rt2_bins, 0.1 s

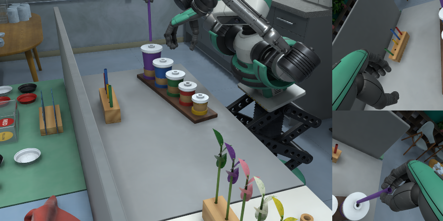R 475 -276 1168, 0 0 -100, 97 -25 0, 5, tips 15 38 124, 21 58 125, 3 56 125, -12 52 121, -28 54 109. L 498 204 1112, 1 0 -100, -71 70 0, 44, tips 15 -17 124, 21 -76 126, 4 -76 125, -12 -77 122, -28 -79 110. Base. Camera 922 1284 1495, -28 -83 -48, -95 32 0

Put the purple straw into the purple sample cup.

0 126 126 126 128 127 127 255 128 128 128 128 128 128 128 128 128 128 128 128 128 128 128 128 128 128 128 128 128 139 128 128 128 128 128 128 128 128 128 128 128 128 128 128 128 128 128 128
